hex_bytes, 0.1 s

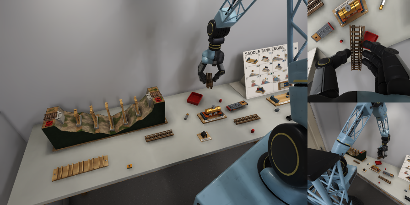R 297 548 853, 0 100 0, -97 0 22, 32, tips 0 -35 175, 30 20 178, 0 20 178, -30 21 178. Camera 731, -2 65 76, 100 4 0

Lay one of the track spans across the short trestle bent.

8BF8E87BF80E8158BBE33800800800800800800800800800800800800
